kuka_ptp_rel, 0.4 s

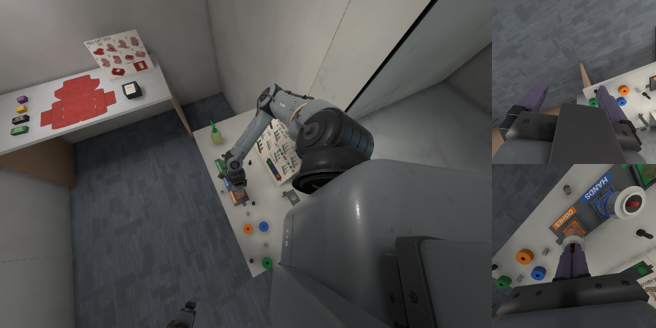R joints 30 57 -86 100 -42 -35 -71, 256 -303 161, 0 0 -100, 10 -99 0, 6. L joints -20 2 -3 122 3 -103 1, 315 235 315, 0 0 -100, 0 -100 0, 94. Torso joints 762. Base. Head -80 66. Camera 170 -58 1072, 7 -40 -91, -98 -18 0

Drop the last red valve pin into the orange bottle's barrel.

R: PTP_REL {A1 -0.17, A2 -0.49, A3 -0.14, A4 -0.83, A5 0.48, A6 0.24, A7 -0.57}
R: GRIP(23.9)
